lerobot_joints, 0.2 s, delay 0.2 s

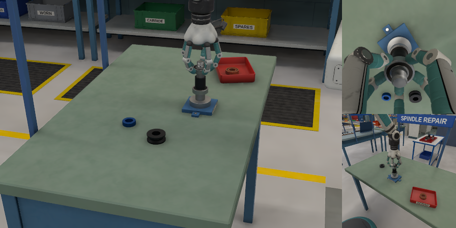R joints 15 42 103 0 35 -113, 572 -134 144, 0 0 -100, -14 99 0, 44, tips 0 -30 145, 29 -9 146, 19 24 146, -17 24 145, -28 -9 145. Torso joints 860. Base. Camera 91 1225 724, 35 -81 -46, -92 -39 -2
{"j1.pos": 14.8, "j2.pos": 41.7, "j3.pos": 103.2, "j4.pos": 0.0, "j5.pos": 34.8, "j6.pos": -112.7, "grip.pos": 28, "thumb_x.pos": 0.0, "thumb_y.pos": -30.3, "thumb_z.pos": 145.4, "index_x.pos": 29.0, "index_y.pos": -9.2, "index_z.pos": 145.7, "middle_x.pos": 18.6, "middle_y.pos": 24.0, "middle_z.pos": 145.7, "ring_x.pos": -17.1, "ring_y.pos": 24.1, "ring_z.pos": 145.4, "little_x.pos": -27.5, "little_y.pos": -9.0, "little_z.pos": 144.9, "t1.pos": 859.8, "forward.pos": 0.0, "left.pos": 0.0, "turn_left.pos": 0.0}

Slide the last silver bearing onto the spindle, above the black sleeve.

{"j1.pos": 14.8, "j2.pos": 44.3, "j3.pos": 102.5, "j4.pos": -0.1, "j5.pos": 33.1, "j6.pos": -112.7, "grip.pos": 18, "thumb_x.pos": 0.0, "thumb_y.pos": -1.3, "thumb_z.pos": 128.4, "index_x.pos": -11.0, "index_y.pos": 0.8, "index_z.pos": 117.7, "middle_x.pos": -7.4, "middle_y.pos": -8.0, "middle_z.pos": 117.7, "ring_x.pos": 8.0, "ring_y.pos": -6.9, "ring_z.pos": 119.4, "little_x.pos": 8.6, "little_y.pos": 1.9, "little_z.pos": 119.9, "t1.pos": 859.0, "forward.pos": 0.1, "left.pos": -0.2, "turn_left.pos": 0.0}
